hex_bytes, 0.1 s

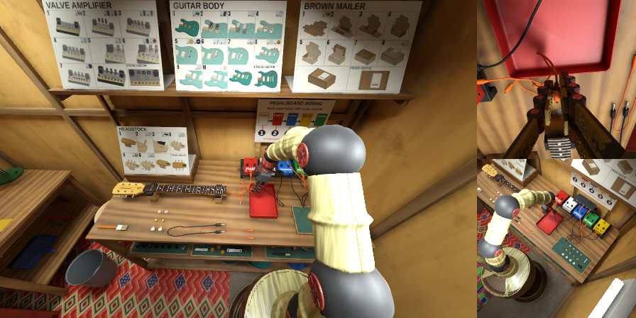R 98 768 530, -21 98 2, -8 0 -100, 9. Base. Camera 900, 0 71 70, 100 0 0

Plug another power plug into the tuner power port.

84A7A17F28807D19ECFF4800800800
